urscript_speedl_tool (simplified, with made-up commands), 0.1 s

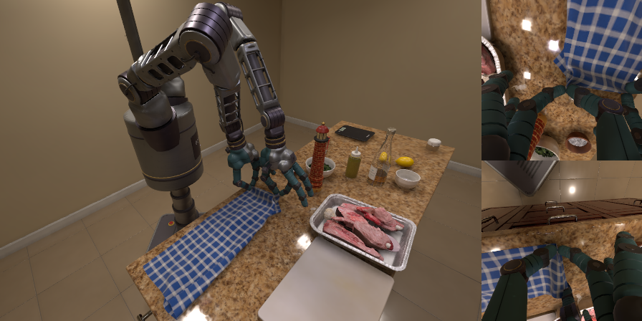R 10 733 936, 23 97 3, 73 -19 66, 0, tips 0 -26 231, 37 136 228, 0 2 233, -37 124 233. L 142 698 821, 11 99 -10, -83 15 54, 0, tips 0 26 230, 37 -124 232, 0 -2 232, -37 -124 232. Camera 1679, -3 53 84, 100 6 0

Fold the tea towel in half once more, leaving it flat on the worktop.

right: speedl(in_tool([-0.001, -0.008, 0.030, 0.36, 0.05, -0.02]), a=5)
right: rq_move(255)
right: set_thumb([0.000, -0.090, 0.030])
right: set_index([0.000, 0.022, -0.010])
right: set_middle([0.000, 0.200, 0.070])
right: set_ring([0.000, 0.150, -0.090])
left: speedl(in_tool([0.005, 0.000, 0.000, 0.00, 0.00, 0.01]), a=5)
left: rq_move(255)
left: set_thumb([0.000, 0.090, 0.030])
left: set_index([0.000, -0.170, -0.090])
left: set_middle([0.000, -0.200, 0.070])
left: set_ring([0.000, -0.170, -0.100])
